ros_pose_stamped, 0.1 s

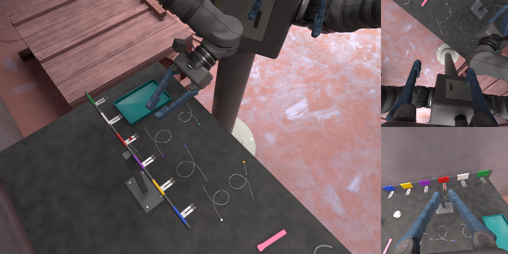R 524 -93 358, 77 -41 -49, -47 -88 1, 21. L 313 133 549, 0 0 -100, 0 -100 0, 124. Camera 839 131 931, -46 -19 -87, -39 92 1
right_pose: {position: {x: 0.5240, y: -0.0931, z: 0.3583}, orientation: {x: 0.837, y: -0.207, z: 0.491, w: 0.126}}
right_gripper: {position: 0.0210}
left_pose: {position: {x: 0.3129, y: 0.1335, z: 0.5487}, orientation: {x: 1.000, y: 0.001, z: -0.001, w: 0.001}}
left_gripper: {position: 0.1240}

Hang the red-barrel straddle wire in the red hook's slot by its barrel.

right_pose: {position: {x: 0.5219, y: -0.0919, z: 0.3594}, orientation: {x: 0.837, y: -0.207, z: 0.491, w: 0.127}}
right_gripper: {position: 0.0216}
left_pose: {position: {x: 0.3128, y: 0.1334, z: 0.5487}, orientation: {x: 1.000, y: 0.000, z: 0.000, w: 0.001}}
